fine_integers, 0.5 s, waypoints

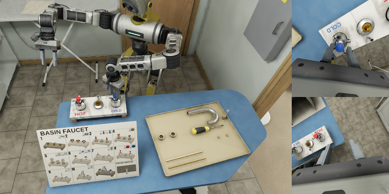R 498 -319 298, 47 12 -88, 25 -97 0, 50. L 444 24 149, 4 1 -100, -20 -98 -2, 35. Base. Camera 1108 427 1040, -61 -20 -76, -36 93 5
49767,-31854,29778,-29564,-3725,-7618,5038,44367,2386,14896,-31094,3095,-650,3459,0,0,0

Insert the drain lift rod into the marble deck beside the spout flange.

49773,-31844,29750,-29563,-3754,-7613,5038,44165,3598,17757,-31128,2952,-649,3459,-1,-4,-4
